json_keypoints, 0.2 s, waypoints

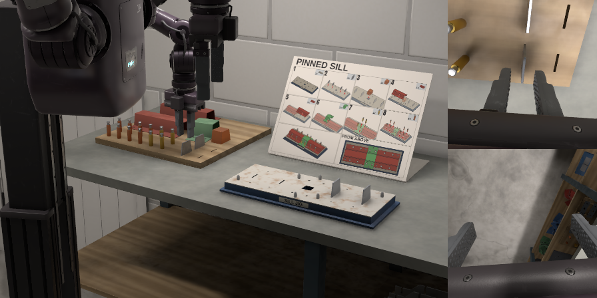R 350 -272 429, 0 0 -100, 0 100 0, 110. L 121 490 82, 0 0 -100, 91 -41 0, 26. Base. Camera 593 -1474 746, -17 93 -33, 98 18 -1
{"right": {"points": [349.9, -272.1, 548.9, 349.6, -337.0, 428.9, 349.6, -207.0, 429.0]}, "left": {"points": [120.7, 490.1, 202.4, 142.1, 480.8, 82.4, 100.2, 499.5, 82.3]}, "base": [0.0, 0.0, 0.000]}

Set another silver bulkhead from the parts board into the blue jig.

{"right": {"points": [349.9, -272.0, 549.0, 349.8, -336.8, 428.9, 349.7, -206.8, 429.0]}, "left": {"points": [121.6, 489.1, 201.6, 143.0, 479.7, 81.7, 101.1, 498.4, 81.6]}, "base": [0.1, -0.1, 0.000]}
